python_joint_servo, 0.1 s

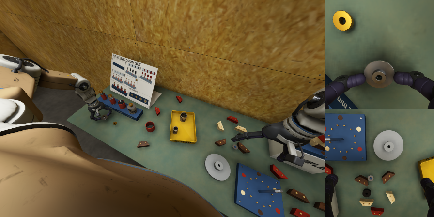R joints 107 28 -99 112 -84 13 83, 356 -201 262, 0 0 -100, 0 100 0, 126, tips 0 -74 146, 0 74 147. L joints 76 73 -123 74 -43 8 66, 265 599 22, 0 0 -100, -87 49 0, 38, tips 0 27 130, 0 -28 131. Torso joints 645. Base. Head 28 51. Camera 83 38 658, 55 29 -78, 47 -88 0
right.servo_j([1.860, 0.491, -1.721, 1.949, -1.463, 0.229, 1.453])
right.gripper.move(0.126)
right.move_thumb(0.000, -0.074, 0.146)
right.move_index(0.000, 0.074, 0.147)
left.servo_j([1.330, 1.280, -2.155, 1.291, -0.755, 0.132, 1.150])
left.gripper.move(0.038)
left.move_thumb(0.000, 0.027, 0.130)
left.move_index(0.000, -0.028, 0.131)
torso.move(0.645)
base.move(0.000, 0.000, 0.000)
head.move(0.488, 0.898)

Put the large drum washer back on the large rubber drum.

right.servo_j([1.860, 0.491, -1.720, 1.951, -1.463, 0.228, 1.453])
left.servo_j([1.474, 1.374, -2.112, 1.391, -0.934, 0.086, 1.110])
left.gripper.move(0.024)
left.move_thumb(0.000, 0.022, 0.128)
left.move_index(0.000, -0.019, 0.128)
